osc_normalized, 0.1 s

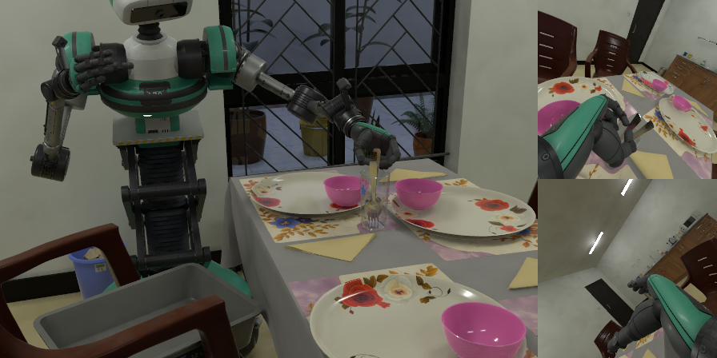R 558 -79 1113, 30 95 13, 90 -32 29, 96, tips 15 -12 123, 21 106 124, 4 106 125, -13 107 122, -28 104 102. L 744 446 877, 75 -36 -55, -43 -90 2, 2, tips 18 -34 107, 19 -56 109, 6 -45 65, -10 -43 57, -22 -41 52. Camera 1839 -28 1249, -93 20 -32, 22 98 -3

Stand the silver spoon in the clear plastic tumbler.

[0.000, 0.000, 0.000, 0.000, 0.000, 0.000, -1.00, 0.000, 0.000, 0.000, 0.000, 0.000, 0.000, 0.000, 0.000, 0.000, 0.000, 0.000, 0.000, 0.000, 0.000, 0.000, 0.002, 0.003, -0.016, 0.000, 0.000, 0.000, 0.99, 0.000, 0.000, 0.000, 0.000, 0.000, 0.000, 0.000, 0.000, 0.000, 0.000, 0.000, 0.000, 0.000, 0.000, 0.000]
